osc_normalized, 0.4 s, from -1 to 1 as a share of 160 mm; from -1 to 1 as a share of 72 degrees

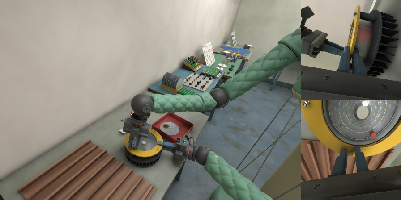R 880 68 100, 11 20 -97, -98 20 -6, 18. L 757 28 81, 98 -20 -1, -1 0 -100, 7. Base. Camera 841 551 658, -2 -85 -53, -100 -3 9

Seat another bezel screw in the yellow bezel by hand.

[0.022, -0.141, 0.082, -0.042, 0.004, 0.130, 0.67, 0.000, 0.000, 0.000, 0.000, 0.000, 0.000, 1.00, 0.000, 0.000, 0.000]
